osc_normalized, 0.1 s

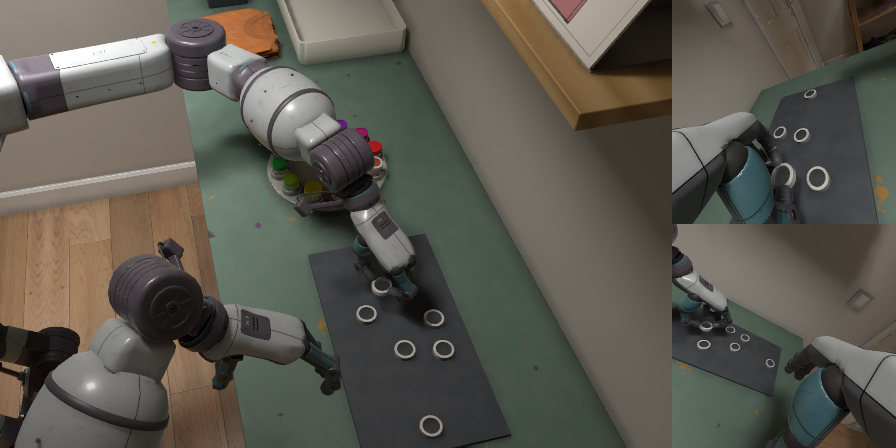R 680 -307 227, 0 0 -100, 100 0 0, 119, tips 21 -14 152, 30 130 154, 6 130 155. L 866 -38 59, 2 -1 -100, -70 72 -2, 16, tips 24 -33 133, 26 -83 135, 9 -55 79. Base. Camera 732 -805 1088, 4 67 -74, 100 -6 0

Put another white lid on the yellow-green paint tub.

[0.000, 0.000, 0.000, 0.000, 0.000, 0.000, -1.00, 0.000, 0.000, 0.000, 0.000, 0.000, 0.000, 0.000, 0.000, 0.000, -0.053, 0.104, 0.009, -0.001, -0.001, 0.087, 0.99, 0.000, 0.000, 0.000, 0.000, 0.000, 0.000, 0.000, 0.000, 0.000, 0.000, 0.000, 0.000]
